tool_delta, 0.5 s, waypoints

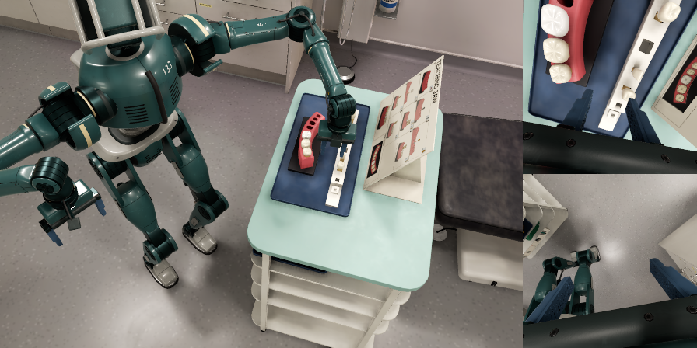R -425 1010 570, 0 100 0, -72 0 -69, 110. L 241 1187 944, 0 100 1, 99 1 -14, 49. Base. Camera 2122, 1 81 58, 100 -1 0

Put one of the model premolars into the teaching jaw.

R500500500 L493536534500500515500 B500500500
